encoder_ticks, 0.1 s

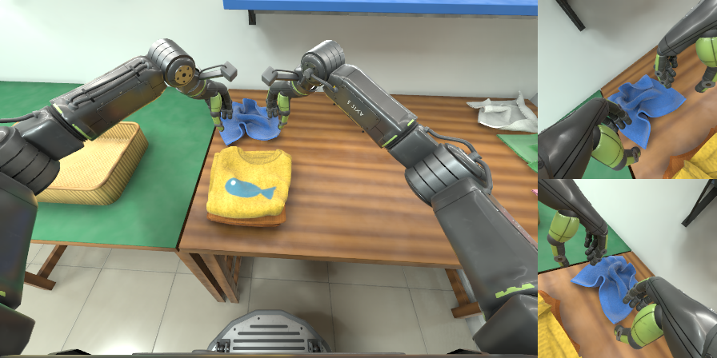R joints 71 16 -56 72 -126 72 -156, 628 -21 87, -4 13 -99, 91 41 1, 40, tips 15 20 124, 21 74 126, 4 75 125, -12 76 122, -28 77 109. L joints 81 33 -74 80 65 -67 39, 621 123 87, -7 -12 -99, -98 19 4, 41, tips 15 -19 124, 21 -75 126, 4 -74 125, -13 -75 122, -28 -77 110. Torso joints 304. Base. Head 0 52. Camera 99 1 486, 62 0 -78, 0 -100 0
2852,2229,1412,2868,619,2863,274,40,15,20,124,21,74,126,4,75,125,-12,76,122,-28,77,109,2964,2418,1205,2961,2786,1284,2496,41,15,-19,124,21,-75,126,4,-74,125,-13,-75,122,-28,-77,110,304,0,0,2048,2047,2634

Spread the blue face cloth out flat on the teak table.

2846,2203,1401,2818,617,2829,250,40,15,20,125,21,75,126,4,75,125,-12,75,122,-28,76,109,2938,2418,1202,2952,2776,1307,2492,40,15,-18,124,21,-75,126,4,-74,125,-13,-74,122,-28,-77,110,304,0,0,2048,2049,2634
